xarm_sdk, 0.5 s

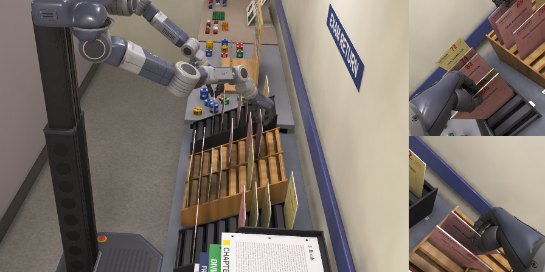R 643 95 1026, 0 1 -100, 99 14 0, 9, tips 15 34 124, 21 59 126, 4 58 124, -13 56 121, -27 56 109. L 447 388 981, 1 0 -100, -99 16 -1, 0, tips 16 -41 124, 21 -55 125, 4 -53 125, -13 -50 122, -28 -52 109. Base. Camera 471 -1627 2014, -3 85 -53, 100 5 3
right.set_servo_cartesian([642.6, 95.0, 1026.1, 179.9, -0.5, 98.2])
right.set_gripper_position(81)
right.move_thumb(15.4, 34.0, 124.1)
right.move_index(21.1, 58.5, 125.7)
right.move_middle(4.0, 57.9, 124.2)
right.move_ring(-12.9, 55.7, 121.4)
right.move_little(-27.3, 56.3, 109.3)
left.set_servo_cartesian([446.7, 388.4, 981.1, -179.7, 0.1, -99.1])
left.set_gripper_position(0)
left.move_thumb(15.8, -41.4, 124.1)
left.move_index(21.3, -55.4, 125.4)
left.move_middle(4.3, -53.4, 125.0)
left.move_ring(-12.5, -50.1, 121.6)
left.move_little(-27.6, -51.8, 108.8)
base.move(0.0, 0.0, 0.0)

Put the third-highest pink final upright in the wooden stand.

right.set_servo_cartesian([643.9, 68.0, 1094.3, 179.9, -0.5, 98.2])
right.set_gripper_position(121)
right.move_thumb(15.4, 32.3, 123.9)
right.move_index(21.0, 62.2, 125.7)
right.move_middle(4.0, 61.2, 125.0)
right.move_ring(-12.9, 61.7, 121.8)
right.move_little(-27.0, 64.4, 109.3)
left.set_servo_cartesian([455.2, 381.5, 1050.3, -179.7, 0.0, -100.2])
left.move_thumb(16.3, -51.6, 120.4)
left.move_index(20.6, -49.7, 123.5)
left.move_middle(4.4, -51.3, 124.1)
left.move_ring(-11.7, -48.4, 121.1)
base.move(0.1, 0.0, 0.0)
